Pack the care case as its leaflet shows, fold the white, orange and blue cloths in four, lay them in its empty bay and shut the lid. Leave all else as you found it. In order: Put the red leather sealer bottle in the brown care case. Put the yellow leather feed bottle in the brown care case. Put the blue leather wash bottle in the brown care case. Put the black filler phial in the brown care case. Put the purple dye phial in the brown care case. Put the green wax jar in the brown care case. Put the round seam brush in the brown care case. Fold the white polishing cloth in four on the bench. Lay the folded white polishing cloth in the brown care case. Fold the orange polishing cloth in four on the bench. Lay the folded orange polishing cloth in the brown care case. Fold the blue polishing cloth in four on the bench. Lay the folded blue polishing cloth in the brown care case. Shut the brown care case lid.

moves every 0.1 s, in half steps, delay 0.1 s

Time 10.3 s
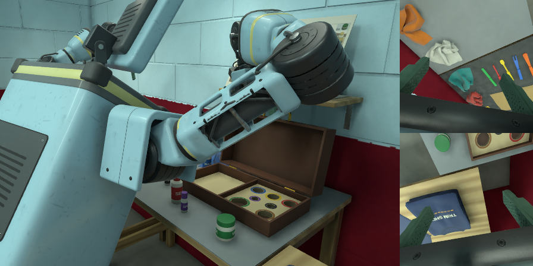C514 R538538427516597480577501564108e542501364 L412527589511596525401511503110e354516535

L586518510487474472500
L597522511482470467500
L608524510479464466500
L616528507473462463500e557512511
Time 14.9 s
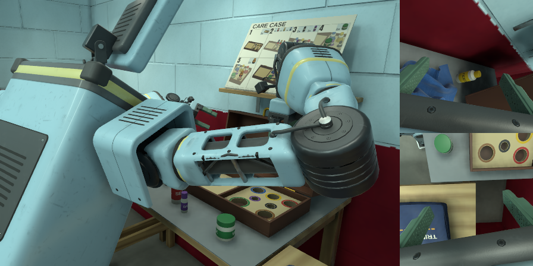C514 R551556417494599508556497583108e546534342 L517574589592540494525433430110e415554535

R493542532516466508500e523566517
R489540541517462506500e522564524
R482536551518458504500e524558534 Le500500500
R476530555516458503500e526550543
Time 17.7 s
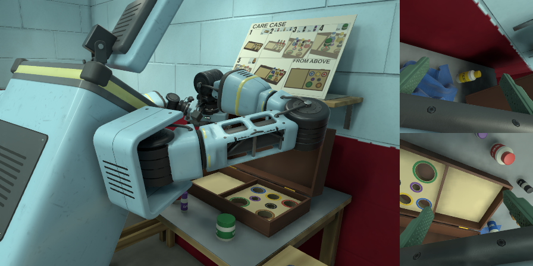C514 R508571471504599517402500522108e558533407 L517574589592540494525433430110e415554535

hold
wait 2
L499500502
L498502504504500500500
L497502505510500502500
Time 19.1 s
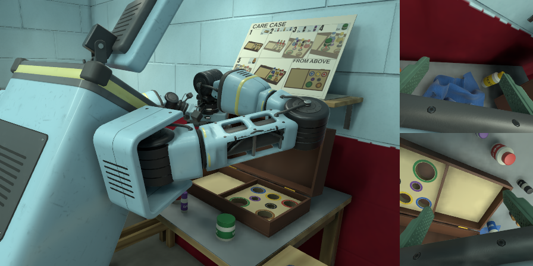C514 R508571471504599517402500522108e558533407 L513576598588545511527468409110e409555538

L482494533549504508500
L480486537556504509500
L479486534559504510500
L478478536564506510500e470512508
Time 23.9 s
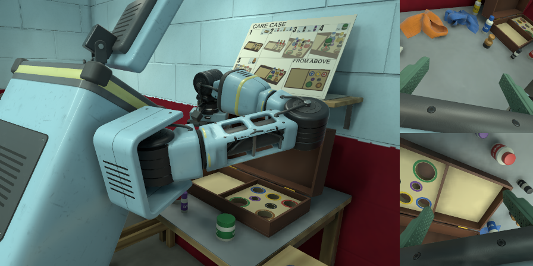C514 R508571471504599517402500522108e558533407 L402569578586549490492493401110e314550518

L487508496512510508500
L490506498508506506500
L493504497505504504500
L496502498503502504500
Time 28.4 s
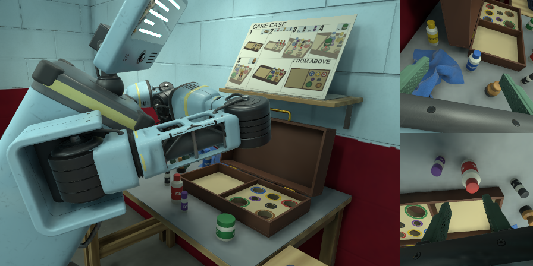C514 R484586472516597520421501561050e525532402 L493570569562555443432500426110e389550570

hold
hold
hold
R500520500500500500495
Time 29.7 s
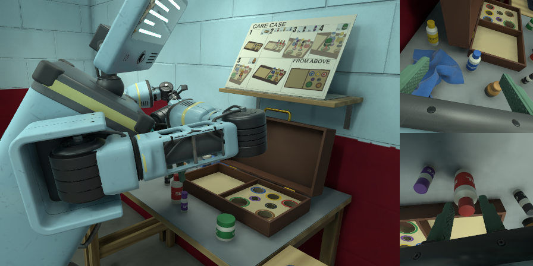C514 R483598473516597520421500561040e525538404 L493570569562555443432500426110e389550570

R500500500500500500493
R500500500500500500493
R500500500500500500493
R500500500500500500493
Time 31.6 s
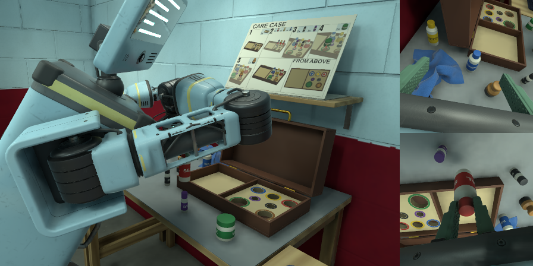C514 R494577471516597520422500563023e527530394 L493570569562555443432500426110e389550570

R588502487500506500500
R589502485501506498500
R588502487501504498500e510504456
R588502487500504500500
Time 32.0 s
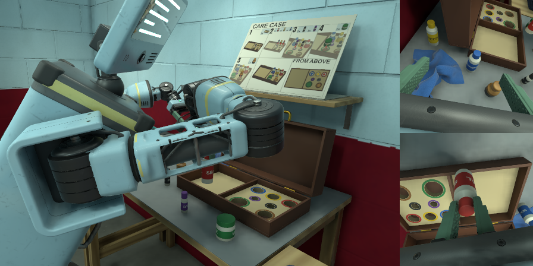C514 R513578469517597519424500565023e530532385 L493570569562555443432500426110e389550570

R590502488500506500500
R590504488500506500500
R588502487501506498500
R588500487
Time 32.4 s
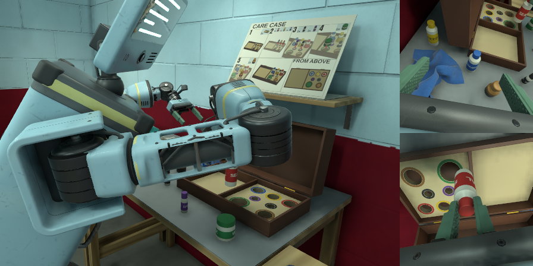C514 R532578466517597519427500568023e531534379 L493570569562555443432500426110e389550570

R588502487500504500500
R588502487500506500500
R588502487501506498500
R588502487501504498500
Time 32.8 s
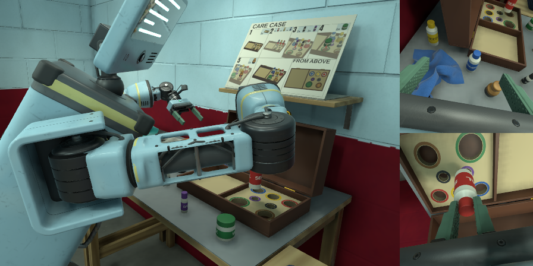C514 R551579463518597518429500571023e532536377 L493570569562555443432500426110e389550570

R588502487500504500500
R585504489500506500500
R571518491
R549532495501502498500
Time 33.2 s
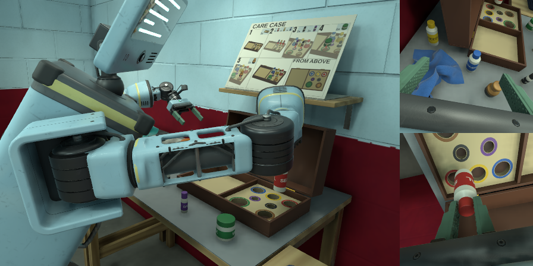C514 R570580461518597517432500573023e532538380 L493570569562555443432500426110e389550570

R527534495501502498500
R507524499
R500514500
hold
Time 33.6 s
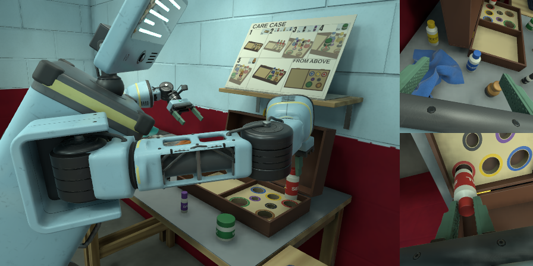C514 R575587460519597517433500574023e532541381 L493570569562555443432500426110e389550570

hold
hold
R498502499
R498506499
R498512499
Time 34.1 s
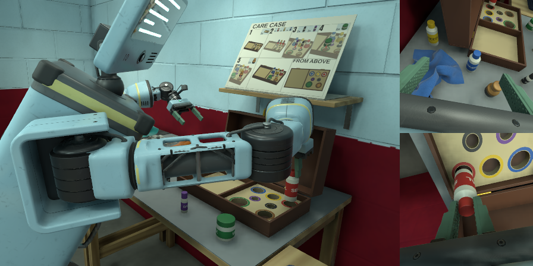C514 R575588460519597517433500574023e532542380 L493570569562555443432500426110e389550570

R498516499
R500518500
R500518500
R500514500
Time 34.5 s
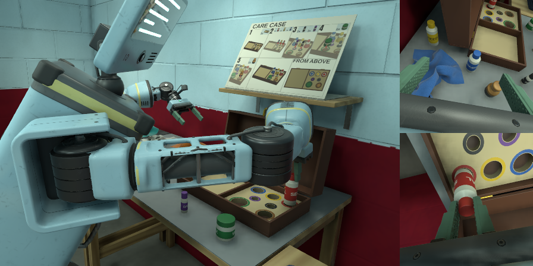C514 R575591460519597517433500574023e532544380 L493570569562555443432500426110e389550570

R500508500
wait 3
R500506500
R500502500
R499500502
R501502503
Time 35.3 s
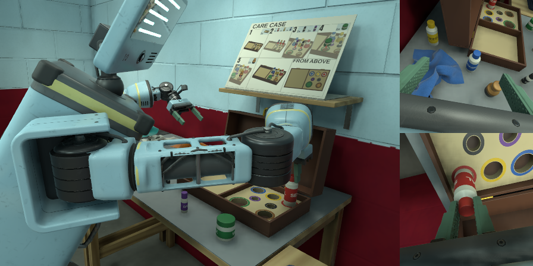C514 R575591460519597517433500574023e532544380 L493570569562555443432500426110e389550570

R501506503
R502510501
R500510500
R500506500
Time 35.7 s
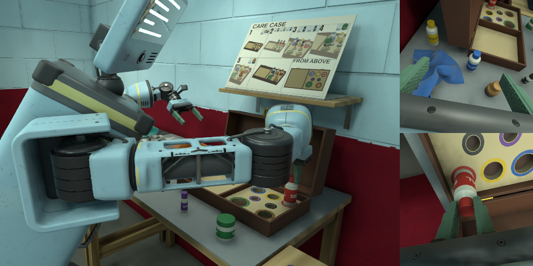C514 R575593460519597517433500574023e532545380 L493570569562555443432500426110e389550570

hold
R500500500
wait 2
R500502500
R500504500
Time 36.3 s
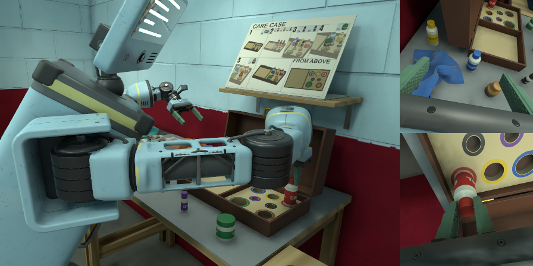C514 R575594460519597517433500574023e532545380 L493570569562555443432500426110e389550570

R500508500
R500512500
R500516500
R500514500
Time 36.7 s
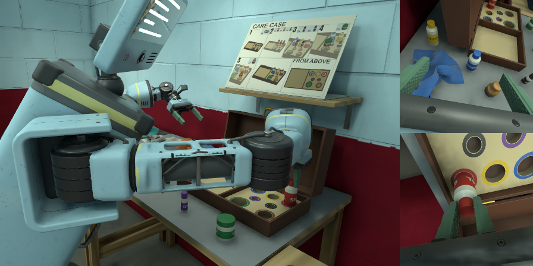C514 R575596460519597517433500574023e532546380 L493570569562555443432500426110e389550570

R500514500
R500516500
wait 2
R500512500
R500506500
R498500499
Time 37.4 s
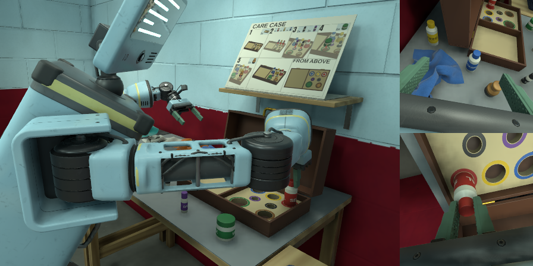C514 R575596460520596518433500574023e532546380 L493570569562555443432500426110e389550570

R498496499
hold
R500496500
hold
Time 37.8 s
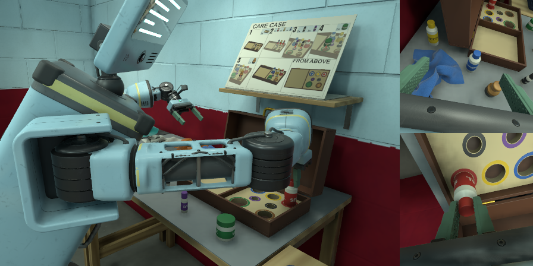C514 R575595460520596518433500574023e532546380 L493570569562555443432500426110e389550570

hold
R500496500
R500494500
hold
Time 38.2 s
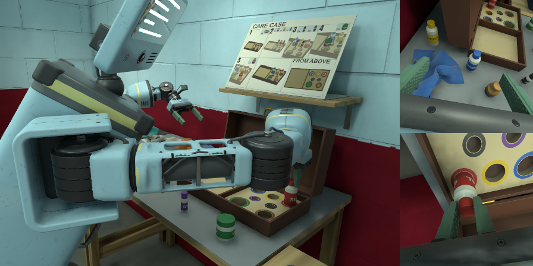C514 R575595460519597517433500574023e532545380 L493570569562555443432500426110e389550570

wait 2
R498498499
R498494499
R500488500
R500486500
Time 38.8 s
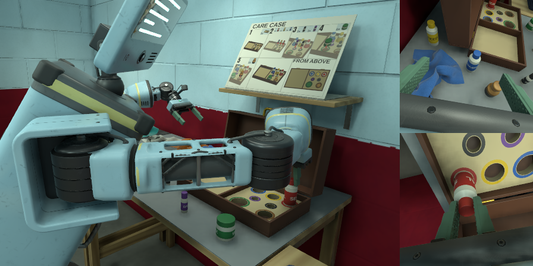C514 R575594460520596518433500574023e532545380 L493570569562555443432500426110e389550570

R500494500
R500506500
R501514498
R500516500
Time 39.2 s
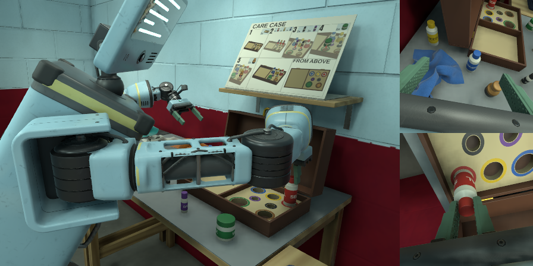C514 R575594460519597517433500574023e532545380 L493570569562555443432500426110e389550570

R500512500
R498508499
hold
hold
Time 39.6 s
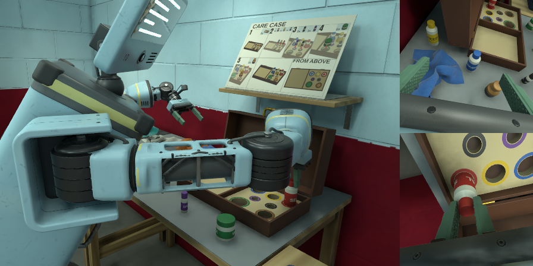C514 R575596460520596518433500574023e532546380 L493570569562555443432500426110e389550570

hold
R500508500
R500516500
hold
hold
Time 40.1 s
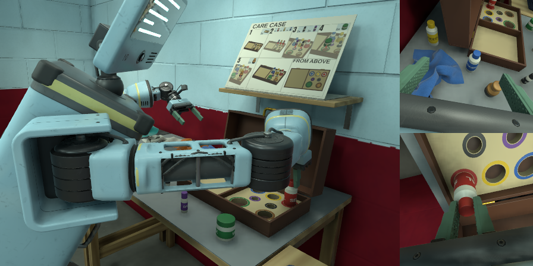C514 R575596460520596518433500574023e532546380 L493570569562555443432500426110e389550570

hold
R500524500
R500530500
R500532500
hold
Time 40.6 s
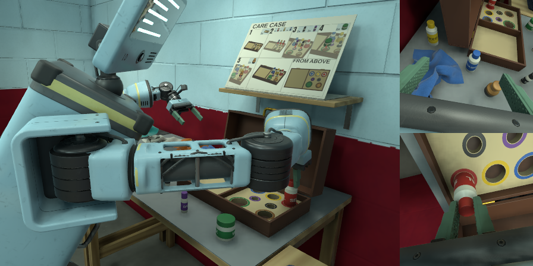C514 R575596460520596518433500574023e532546380 L493570569562555443432500426110e389550570

hold
R500524500
R500514500
R500506500
R500498500
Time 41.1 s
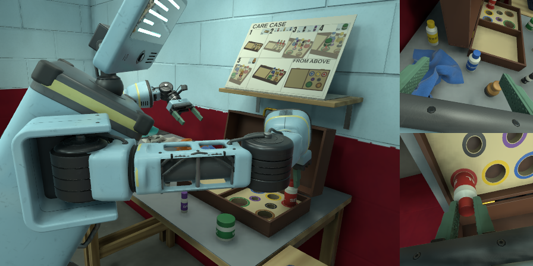C514 R575596460520596518433500574023e532546380 L493570569562555443432500426110e389550570

hold
R498496499
hold
R498498499
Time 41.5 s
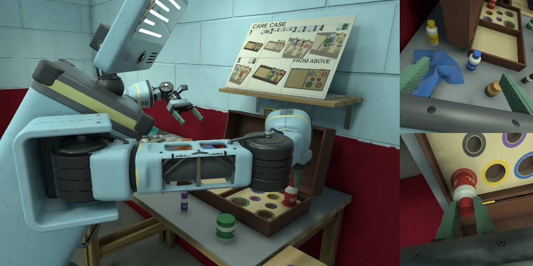C514 R575595460520596518433500574023e532546380 L493570569562555443432500426110e389550570

R498500499499500502519
hold
hold
hold
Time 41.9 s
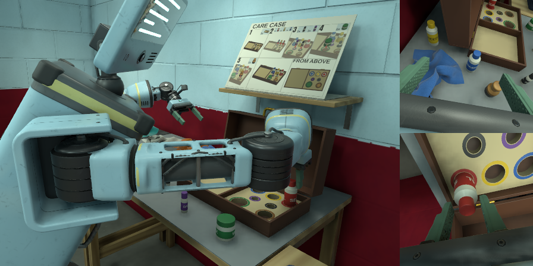C514 R574595460519597517433500574042e532546380 L493570569562555443432500426110e389550570

hold
hold
R499488497 L508504502
R495474496 L518506504500500500493
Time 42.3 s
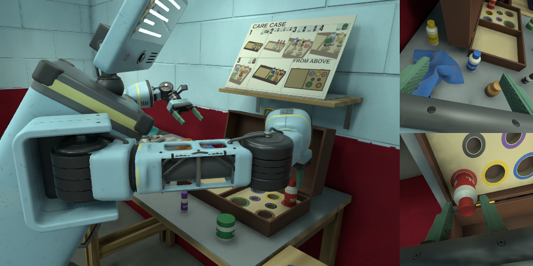C514 R574594460519597517433500574042e532545380 L494570569562555443432500426110e390550570

R490452489 L532512507500502500500
R484438477 L547518509500504500494
R478444458497500501500e499462455 L555522511
R473462436496500505503 L557522511500502500494
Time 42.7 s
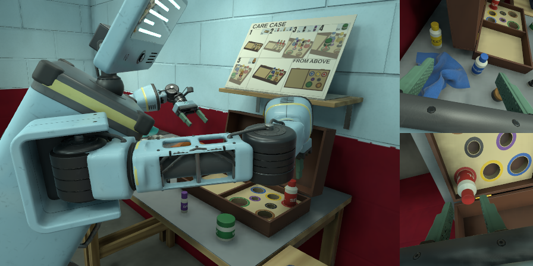C514 R571583455519597517433500574042e532539374 L503574571560555442431500428097e401559571

R469476421495500506500 L557522511500504500500
R468486414494500508500 L557522511500504500494
R467490411494500508500 L557524511
R466488413494500508500 L556522513500502500494
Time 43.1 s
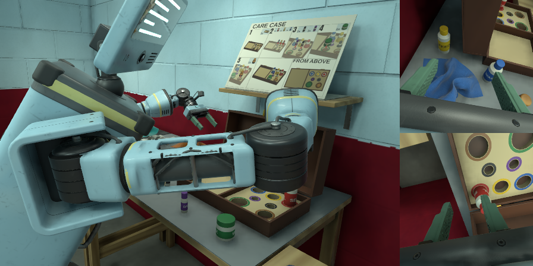C514 R565579437514598513433500574045e531537358 L515579574559554440429500430085e417565570

R466488413494500508500 L555522511500504500500
R467488411494500508503 L557522511500504500494
R467490411492500507500 L557524511
R468488414493500506500 L556522509502502501496
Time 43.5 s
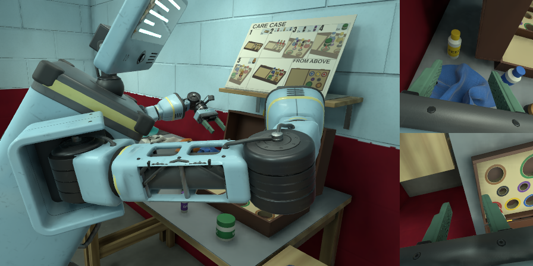C514 R558577418509599509433500574048e527537342 L527583576557554438427499432073e434566566

R468488414495500506500 L552524503
R467488411494500508500 L546526491501502498500
R467490411494500508500e462494435 L541532480
R468488414494500508503 L539534470500500500497
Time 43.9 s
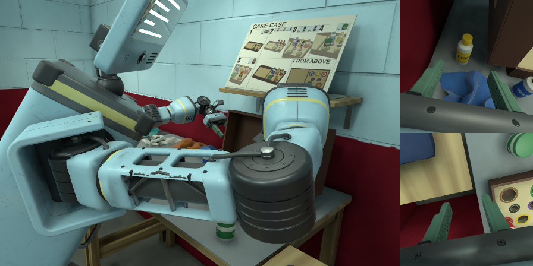C514 R551574399505600505433500574048e520537327 L537589575557554438426500433069e447565560

R467488416492500507500 L534534465
R471488422493500506500 L531530468
R479492441496500505500 L523524475
R486494464 L514514485
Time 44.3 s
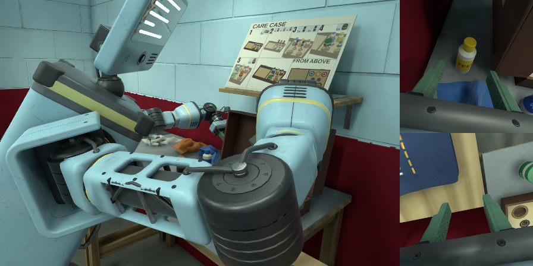C514 R545571383501600501433500574051e512538315 L544595568556554438426500433066e450568558

R494498484 L508506493
hold
hold
hold
L502504496
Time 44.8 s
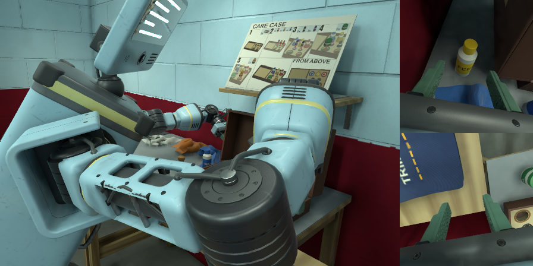C514 R544571381500600500433500574051e511538314 L545596567556554438426500433066e451569557

L507508490500500500497
L516516481
L523522475500500500497
L527526471
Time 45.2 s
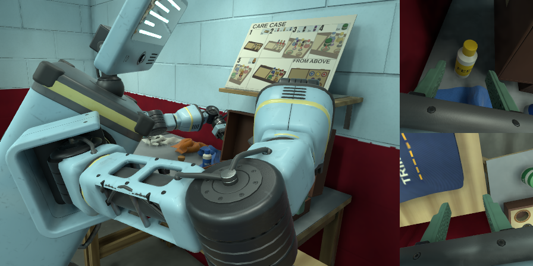C514 R544571381500600500433500574051e511538314 L547599564556554438426500433062e452570556

L528526469
L527528471
L525526472
L518518480500500500497
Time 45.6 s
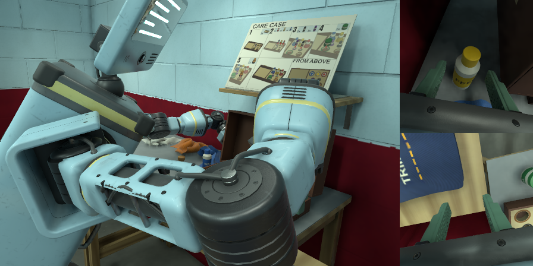C514 R544571381500600500433500574051e511538314 L553604558556554438426500433062e457572552

L512512488500500500497
hold
hold
hold
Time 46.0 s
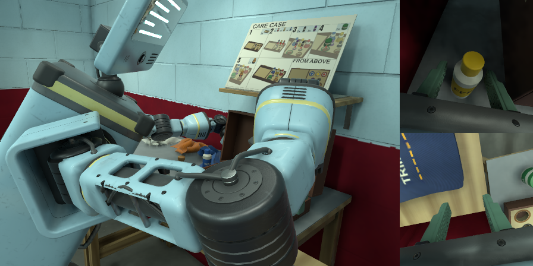C514 R544571381500600500433500574051e511538314 L555606556556554438426500433059e458573551

L500500500
L500500500500500500493
hold
L500500500500500500493
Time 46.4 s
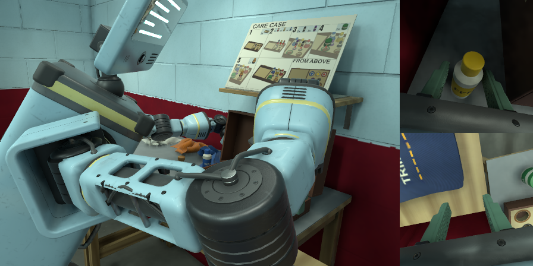C514 R544571381500600500433500574051e511538314 L555606556556554438426500433052e458573551

hold
L500500500500500500493
hold
L500500500500500500493
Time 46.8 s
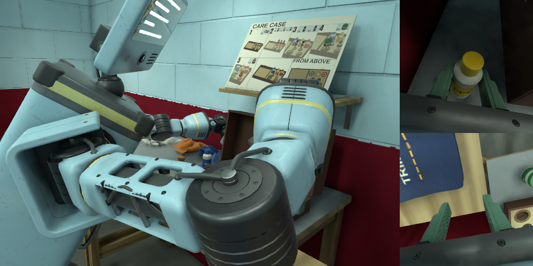C514 R544571381500600500433500574051e511538314 L555606556556554438426500433038e458573551

hold
hold
hold
L500488500500500500493
L496474503
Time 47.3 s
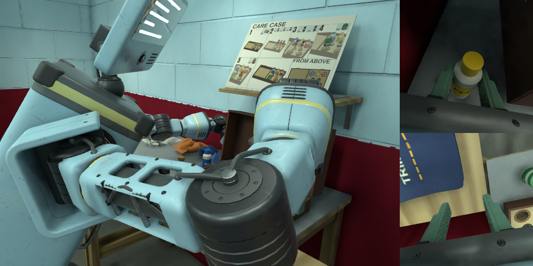C514 R544571381500600500433500574051e511538314 L555606556556554438426500433036e458572551

L492448507
L487430514
L475424524
L464434534
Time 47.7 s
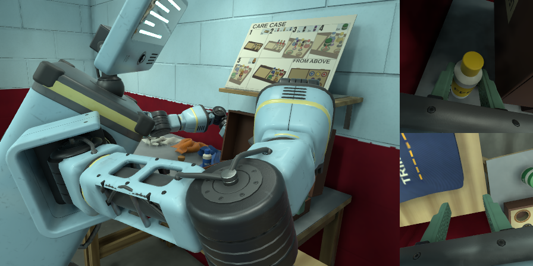C514 R544571381500600500433500574051e511538314 L552593559556554438426500433035e454568555

L456438541
L451440543500500500500
L446450534
L446456521500498500500
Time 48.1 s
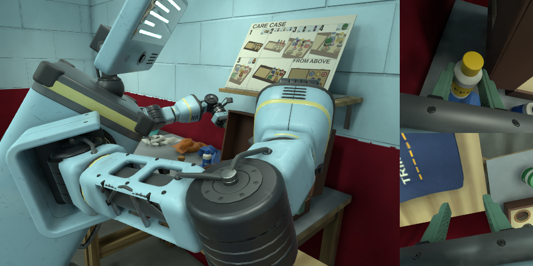C514 R544571381500600500433500574051e511538314 L542580567556555438426500433035e446564561

L443472495500496500500
L441488470500494500500
L437496455498492499500
L435496447498492499500e393502524
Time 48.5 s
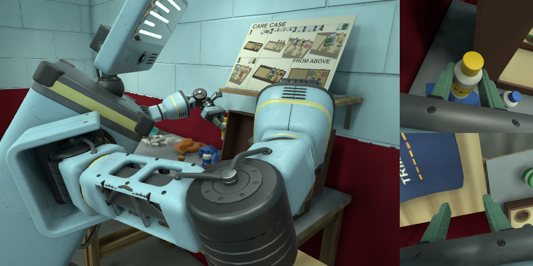C514 R544571381500600500433500574051e511538314 L529577562559555441430500429035e427567567

L432498443500492500500
L434498444500492500500
L434500444498494499500
L433498446498494499500
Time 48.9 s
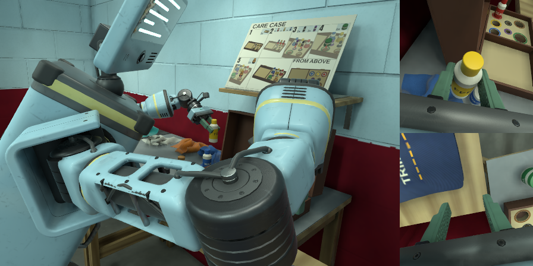C514 R544571381500600500433500574051e511538314 L515576550563555445434500425035e405563571

L434498444500492500500
L440498445500492500500
L467500440500490500500
L499504437500490500500
